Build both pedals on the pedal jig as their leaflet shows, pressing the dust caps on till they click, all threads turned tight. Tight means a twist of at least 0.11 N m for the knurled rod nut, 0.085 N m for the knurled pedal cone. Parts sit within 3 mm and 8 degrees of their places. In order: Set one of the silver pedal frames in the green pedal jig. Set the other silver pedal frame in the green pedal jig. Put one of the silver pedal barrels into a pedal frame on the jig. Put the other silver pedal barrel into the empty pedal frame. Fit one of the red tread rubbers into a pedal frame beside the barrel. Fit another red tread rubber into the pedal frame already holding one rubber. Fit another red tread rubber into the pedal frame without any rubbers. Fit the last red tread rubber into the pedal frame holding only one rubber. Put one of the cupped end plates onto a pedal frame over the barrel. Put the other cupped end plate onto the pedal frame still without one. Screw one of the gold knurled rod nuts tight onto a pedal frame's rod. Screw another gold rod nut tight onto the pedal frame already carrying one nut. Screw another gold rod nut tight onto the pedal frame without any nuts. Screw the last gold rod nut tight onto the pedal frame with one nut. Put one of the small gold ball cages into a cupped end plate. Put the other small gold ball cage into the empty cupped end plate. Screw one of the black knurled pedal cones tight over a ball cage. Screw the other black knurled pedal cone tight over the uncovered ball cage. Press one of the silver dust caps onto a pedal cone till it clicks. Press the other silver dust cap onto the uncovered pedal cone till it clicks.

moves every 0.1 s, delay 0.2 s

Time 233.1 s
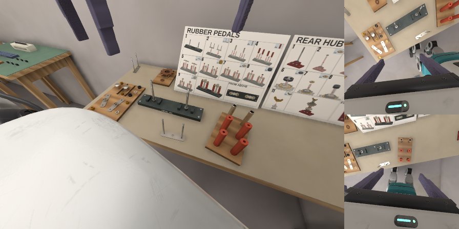C549 R542510297500600500578500437128e557465226 L459521323500600500578500437128e400481287 E540549

hold
R500498500 L500498500
R500492500e500492500 L500492500e500492500
R500484500e500483500 L500484500e500483500
R500478500e500479500 L500478500e500479500
R500474500e499480502 L500474500e502477499
R500477500e499480501 L500477500e501478499
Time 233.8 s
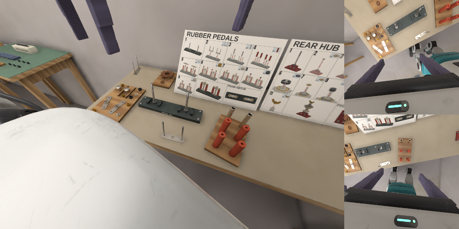C549 R542510297500600500578500437128e557466227 L459520323500600500578500437128e400482287 E540549

R500480500e500480500 L500480500e500480500
R500480500e500480500 L500480500e500481500
R500480500e500480500 L500480500e500480500
R500481500e500480500 L500481500e500480500
R500482500e500480499 L500482500e499481500
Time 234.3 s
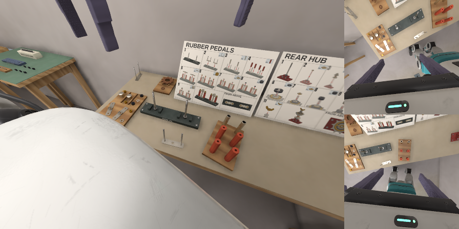C549 R542508297500600500578500437128e557467227 L459519323500600500578500437128e400481287 E540549

R500485500e502480498 L500485500e498483501
R500492500e502485498 L500492500e498489501
hold
hold
hold
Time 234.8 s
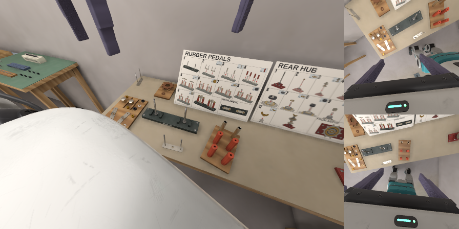C549 R542511297500600500578500437128e557465226 L459521323500600500578500437128e400481287 E540549

hold
hold
L500500500 B500500502
B500500507
B500500514
B500500521
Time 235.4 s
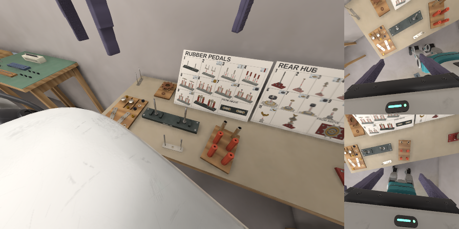C549 R542510297500600500578500437128e557465227 L459521323500600500578500437128e399481287 E540549

R499500500 B500500527
L499500500 B500500533
B500500539
B500500545
B500500550
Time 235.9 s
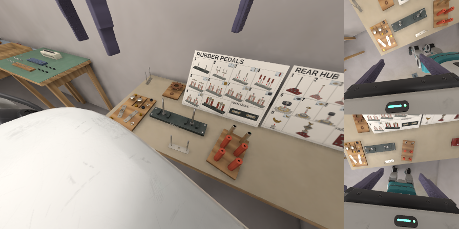C549 R542510297500600500578500437128e557465228 L459521323500600500578500437128e398481285 E540549

B500500555
B500500559
R499500501 B500500564
L499500499 B500500568
B500500571
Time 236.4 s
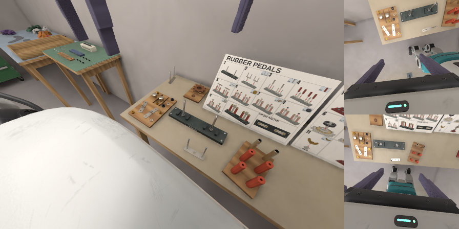C549 R542510297500600500578500437128e557465226 L459521323500600500578500437128e399481287 E540549

B500500574
B500500577
B500500579
B500500581
B500500582
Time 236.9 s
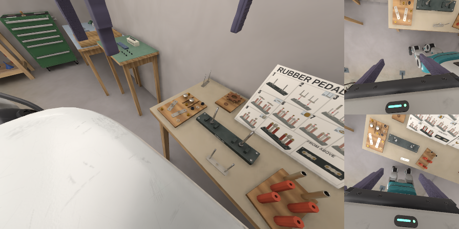C549 R542510297500600500578500437128e557465227 L459521323500600500578500437128e399481287 E540549

B500500582
B500500582
B500500581
B500500580
B500500579
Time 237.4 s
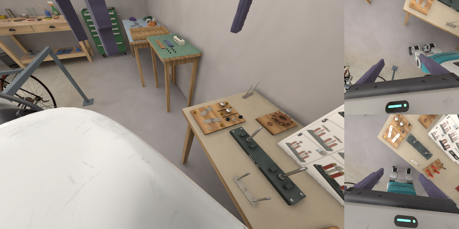C550 R542510297500600500578500437128e557465227 L459521323500600500578500437128e399481287 E540549

B500500577
B500500574
B500500570
B500500567
B500500563
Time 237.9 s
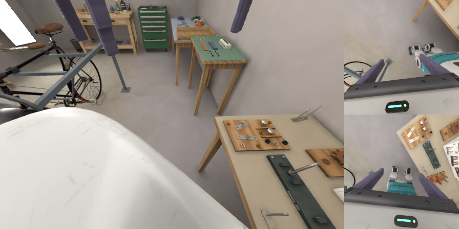C550 R542510297500600500578500437128e557465227 L459521323500600500578500437128e399481287 E540549

B500500559
B500500554
B500500549
L501500500 B500500544
B500500538
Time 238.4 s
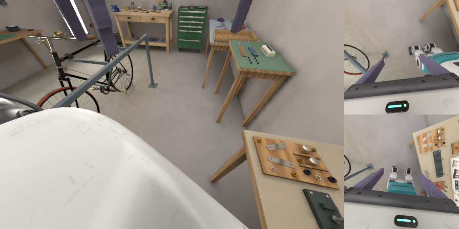C549 R542510297500600500578500437128e557465228 L459521323500600500578500437128e398481285 E540549

R501500499 B500500532
B500500525
B500500519
B500500513
L501500501 B500500507
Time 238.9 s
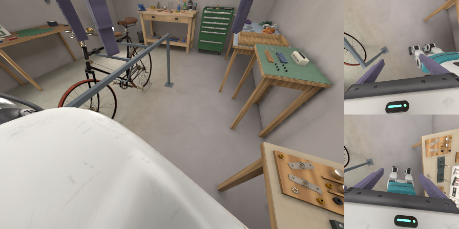C549 R542510297500600500578500437128e557465226 L459521323500600500578500437128e399481287 E540549

B503500501
B511500499
B523500500
R502501502 B534500501
B543500501
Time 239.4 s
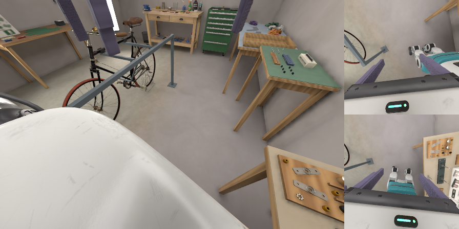C549 R542510297500600500578500437128e558465227 L459521323500600500578500437128e400481288 E540549

L501500501 B551500500
B557500500
B561500500
B563500501
B564500501
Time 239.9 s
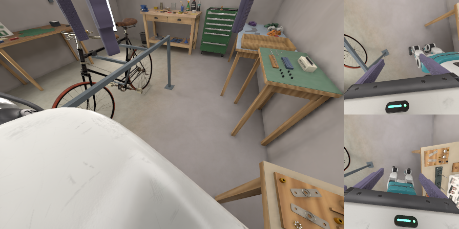C549 R542510297500600500578500437128e557465227 L459521323500600500578500437128e400481287 E540549

B562500500
B559500500
B553500500
B546500501
B538500501
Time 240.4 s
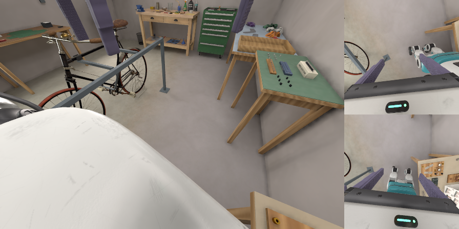C550 R542510297500600500578500437128e557465226 L459521323500600500578500437128e399481287 E540549

B528500500
B517500500
B506500500
B500500497
B499500491
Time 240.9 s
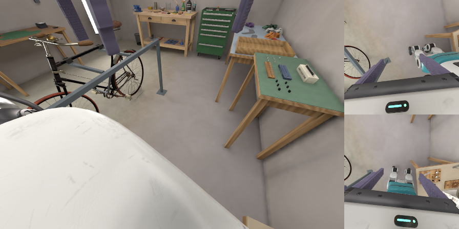C550 R542510297499600500578500437128e557465226 L459521323500600500578500437128e399481287 E540549

B500500484
B501500477
B501500471
L501500500 B500500466
B500500460
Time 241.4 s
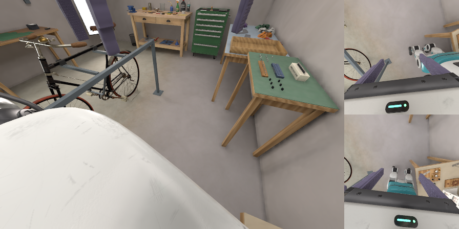C550 R542510297500600500578500437128e557465226 L459521323500600500578500437128e400481287 E540549

R501500500 B500500454
R501500500 B500500449
B500500444
B500500440
B500500435
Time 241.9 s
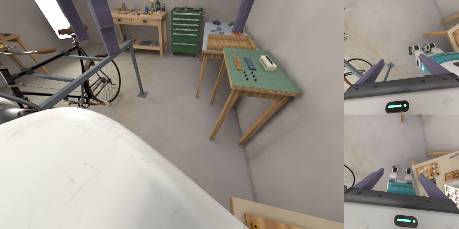C550 R542510297500600500578500437128e557465226 L460521323500600500578500437128e400481287 E540549

B500500431
R501500500 B500500428
B500500426
B500500423
L501500500 B500500421
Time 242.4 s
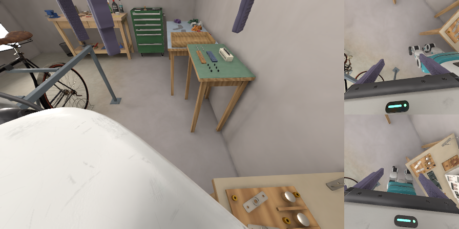C550 R542510296500600500578500437128e558465226 L460521323500600500578500437128e400481287 E540549

R500500499 B500500419
B500500418
B500500418
B500500418
B500500418
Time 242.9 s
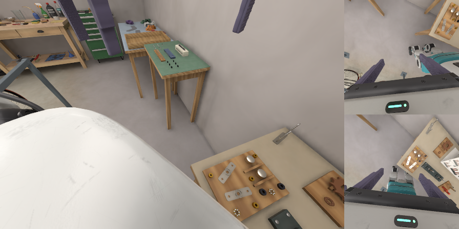C550 R542510296500600500578500437128e558465224 L460521323500600500578500437128e402480290 E540549

B500500419
B500500421
B500500424
B500500426
B500500429
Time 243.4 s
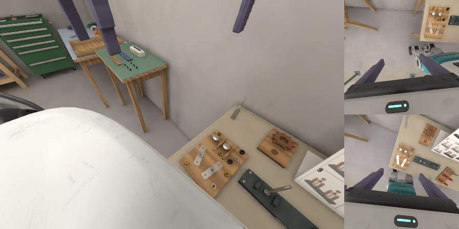C550 R542510296500600500578500437128e558465226 L460521323500600500578500437128e400480287 E540549

B500500432
B500500436
L499500500 B500500440
B500500445
B500500450
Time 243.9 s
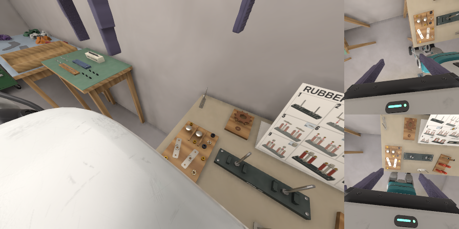C549 R542510296500600500578500437128e558465225 L460521323500600500578500437128e402481289 E540549

B500500456
R499500501 B500500461
B500500467
L499500500 B500500473
B500500479
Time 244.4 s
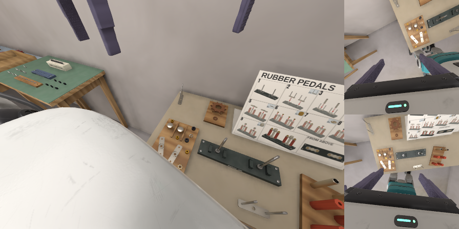C549 R542510296500600500578500437128e558465226 L460521323500600500578500437128e400481287 E540549

B500500485
B500500492
hold
hold
E499500
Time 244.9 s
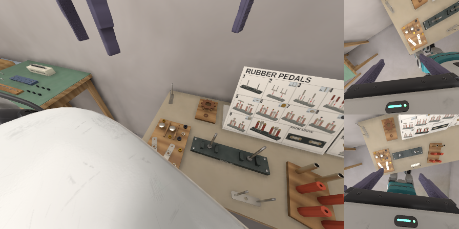C549 R542510297500600500578500437128e557465226 L459521323500600500578500437128e400481287 E540549

E486500
E459500
E425499
E397499
E384498
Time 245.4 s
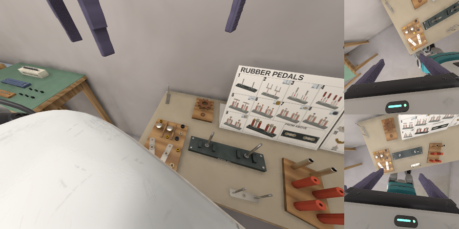C549 R538510299500600500581500442128e558465230 L454521320500600500581500442128e396481281 E536549

E390499
E414499
E448499
hold
hold
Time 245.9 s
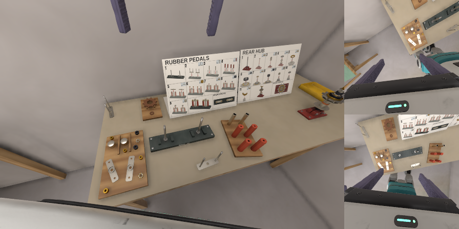C549 R497510307500600500600500494128e550465259 L414521280500600500600500494128e387481216 E504548

hold
hold
hold
hold
R511506499e517498503 L498508509500503500468
R524512498e533496503 L496517520500507500500
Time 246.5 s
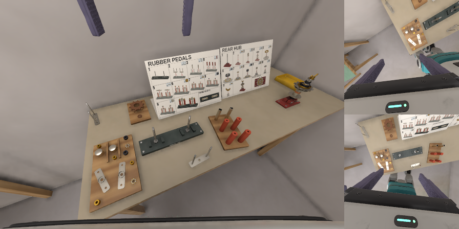C549 R490510306500600500600500503128e548465263 L410521273500600500600500503128e388481206 E499548

R536519498 L495525532500511500500
R545523496e554499500 L494531540500514500500
R550525495 L493535543500515500500
R551527495e557510503 L492536544501516500500
R551527495e555515502 L492536545501516500500
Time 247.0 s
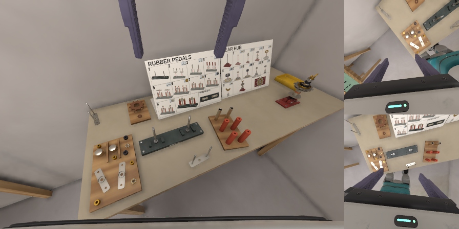C549 R508520305499600500600501503128e567464263 L407533288500600499599500484096e385482217 E499548

R551526495e553521502 L492536545501516500500
R551526495 L492536544502516500500
R551526496 L492536544502516500500
R547524495 L492537544501516501500
R541521496e536526494 L492537545501516501500
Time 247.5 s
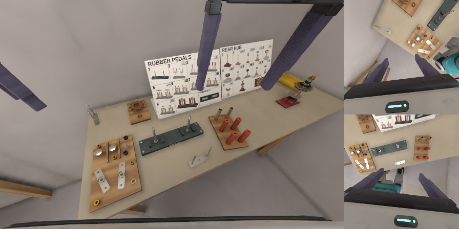C549 R540536302499600500600501503128e604476262 L402556314501600499588499452096e384486242 E499548

R531516498e526523497 L492537545502516500500
R521511498 L493538544502516500500
R510505498 L492539543501516500500
L493538542501516500500
L494536537502514500500
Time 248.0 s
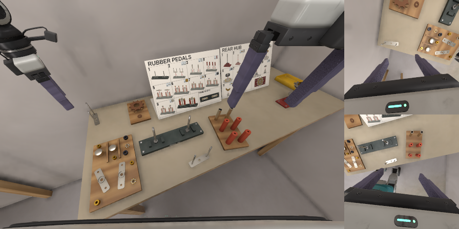C549 R555544301499600500600501503128e617486260 L398575336500600499571499430096e388492261 E499548

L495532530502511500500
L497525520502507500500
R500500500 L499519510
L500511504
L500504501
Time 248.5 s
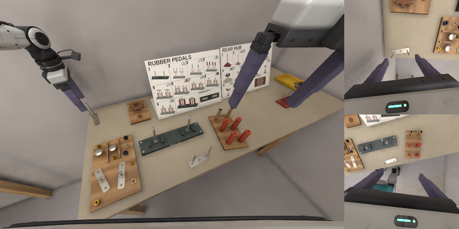C549 R555544301500600500600500503128e617486259 L395593351500600499555499417096e394506278 E499548

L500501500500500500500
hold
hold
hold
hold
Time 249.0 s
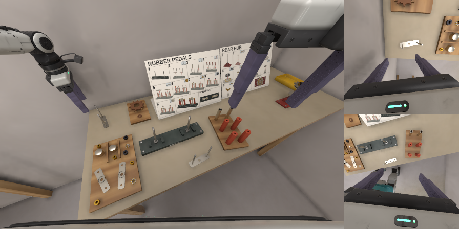C549 R555544301500600500600500503128e617486260 L395595352500600500555500417096e394507279 E499548

hold
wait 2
L509497498
L519494494500499500500
L528493491e504485496
L532493490500498500500e506483496
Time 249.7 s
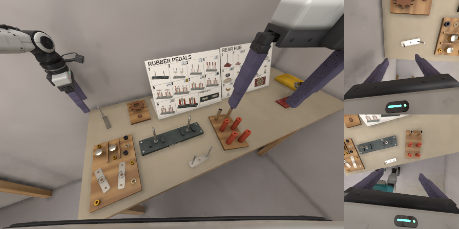C549 R555544301500600500600500503128e617486260 L399593351500600500556500417096e395505278 E499548

L529495490e505488497
L523499492500499500500e501496499
L513506496e498504501
L505509499e497507502
L501508500
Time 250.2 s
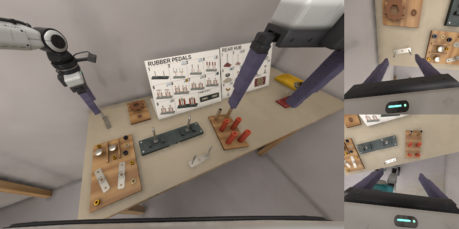C549 R555544301500600500600500503128e617486260 L412592347499600501558501418096e396500277 E499548

L500504500
hold
hold
L500504500
L499510500
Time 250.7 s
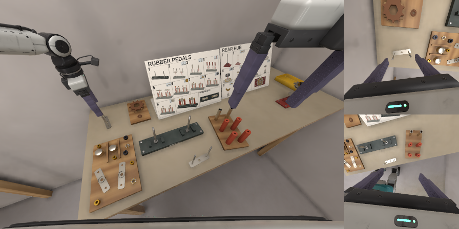C549 R555544301500600500600500503128e617486260 L413595347500600500558500418096e395502278 E499548

L499520500
L499527500
L500521500
L500510500
hold
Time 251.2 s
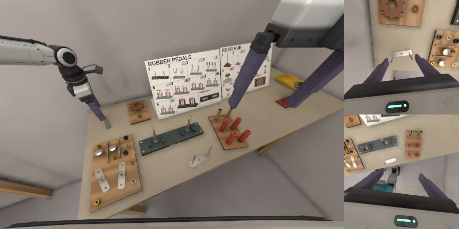C549 R555544301500600500600500503128e617486259 L413604346500600500558500418096e395505279 E499548

L500501500
hold
hold
L500500500500500500460
L500500500500500500460
L500500500500500500460
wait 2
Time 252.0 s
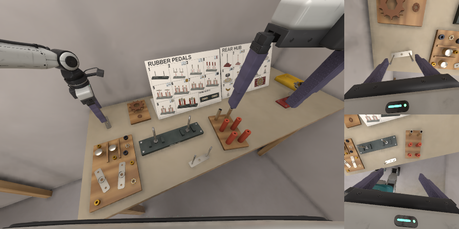C549 R555544301500600500600500503128e617486260 L413606346500600500558500418096e395507280 E499548

L501499500500500500460
L501498500500499500490
L500491499500499500490
L501482495500498500490
L503474483500494500500
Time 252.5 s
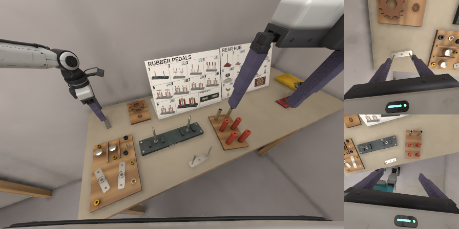C549 R555544301500600500600500503128e617486260 L413605346500600500558500419077e396507280 E499548

L505469471499490500500
L507467462499487499500
L507466457499486500500
L508467455499486500500
L508468454499486500500
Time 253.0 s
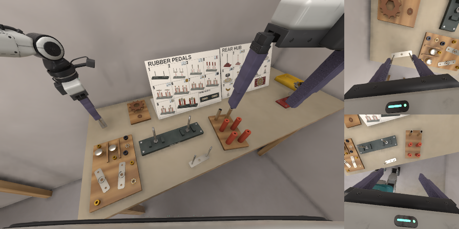C549 R555544301500600500600500503128e617486260 L415591335500600501569500428077e390497269 E499548

L508469454499486500500
L508470454499486500500
L508473457498486499500e493491464
L507477463498487499500
L505483472499489500500
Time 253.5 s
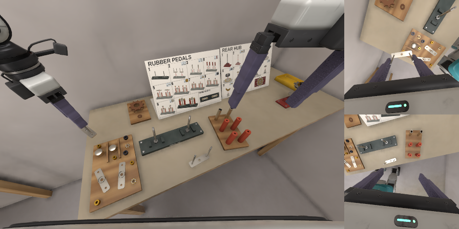C549 R555544301500600500600500503128e617486260 L420573310500600501586501449077e383489246 E499548

L503488481499491500500
L502494490
hold
L500500500
hold
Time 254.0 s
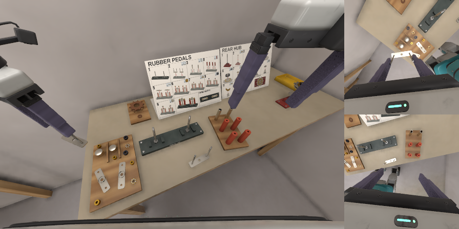C549 R555544301500600500600500503128e617486260 L423565297500600500594500466077e381487234 E499548

B500500498
B500500488
B500500472
R501500500 L501499501 B500500457
B500500449
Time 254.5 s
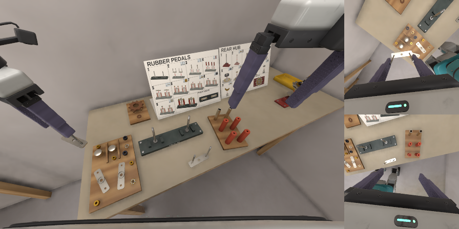C549 R555544301500600500600500503128e617486260 L423565296501600500594499465077e381487234 E499548

B500500453
B500500466
B500500484
R499500500 L499500499
hold
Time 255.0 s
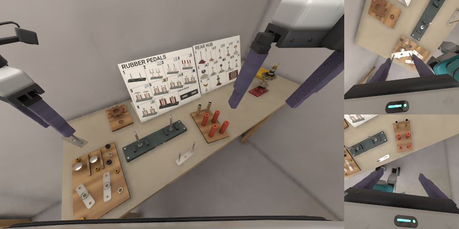C549 R555544301500600500600500503128e617486259 L423565297500600500594500465077e381487235 E499548

hold
hold
hold
L509500503500513500500
L519500506500527500500
